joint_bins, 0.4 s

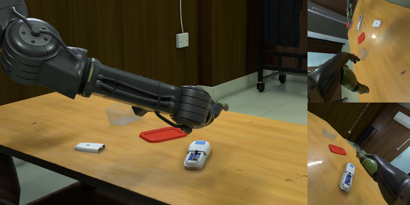R joints -8 48 16 52 123 -61 -100, 386 -546 66, 42 21 -88, 79 40 47, 18, tips 59 97 81, 22 127 113, 3 132 118, -17 131 109, -42 118 90. L joints 50 34 -83 116 24 -52 -1, 421 0 155, 50 7 -86, -16 99 -1, 88, tips 15 5 124, 24 -98 126, 6 -98 125, -10 -41 66, -22 -39 60. Torso joints 206. Camera -466 -1158 430, 73 63 -26, 65 -76 -3

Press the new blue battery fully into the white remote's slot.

128 128 128 128 128 128 128 0 101 95 125 127 86 129 130 80 91 133 71 93 143 70 104 128 128 128 128 128 128 128 234 128 128 128 128 128 128 128 128 128 128 128 128 128 128 128 128
